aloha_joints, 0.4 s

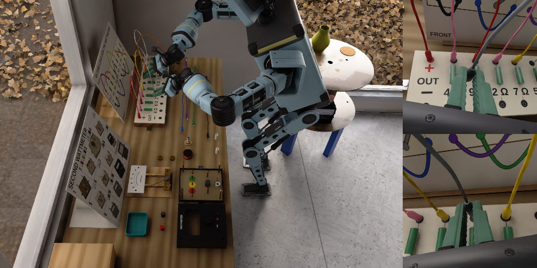R joints 115 16 -106 82 -147 54 84, 696 -25 83, 77 14 -62, 18 -98 -1, 10. L joints 116 45 -100 113 -148 58 77, 624 168 132, 77 -15 -63, -19 -98 0, 10. Torso joints 369. Base. Camera 458 1596 1420, -3 -67 -74, -100 0 4
[2.029, 0.791, -1.739, 1.966, -2.574, 1.017, 1.340, 0.09, 2.009, 0.274, -1.848, 1.439, -2.570, 0.937, 1.473, 0.09, 0.369, 0.000, 0.000, 0.000]

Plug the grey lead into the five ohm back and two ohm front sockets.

[2.030, 0.790, -1.739, 1.965, -2.574, 1.016, 1.339, 0.00, 1.969, 0.260, -1.851, 1.399, -2.606, 0.913, 1.482, 0.00, 0.369, 0.000, 0.000, 0.000]
